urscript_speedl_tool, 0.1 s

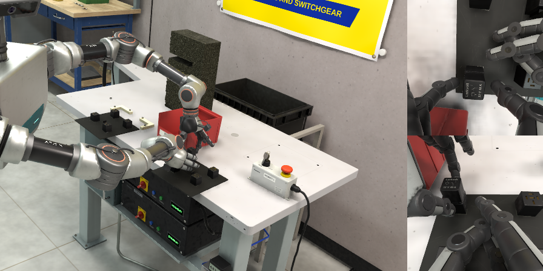R 46 880 1588, 54 53 65, 78 -2 -63, 0, tips 0 26 136, 23 9 155, 0 33 155, -23 9 156. L 51 864 1648, 11 99 -11, -70 0 -71, 43, tips 0 31 145, 23 -98 133, 0 -30 147, -23 -102 130. Base. Camera 921, 5 43 90, 99 -12 0

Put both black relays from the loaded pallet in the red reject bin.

speedl(in_tool([0.000, 0.000, 0.000, 0.00, 0.00, 0.00]), a=5) # right
rq_move(255) # right
set_thumb([0.000, 0.000, 0.000]) # right
set_index([0.000, 0.000, 0.000]) # right
set_middle([0.000, 0.001, 0.013]) # right
set_ring([0.000, 0.000, 0.000]) # right
speedl(in_tool([0.000, 0.000, 0.000, 0.00, 0.00, 0.00]), a=5) # left
rq_move(168) # left
set_thumb([0.000, 0.000, 0.000]) # left
set_index([0.000, 0.000, 0.000]) # left
set_middle([0.000, 0.000, 0.000]) # left
set_ring([0.000, 0.000, 0.000]) # left
set_base([0.000, 0.000, 0.00])
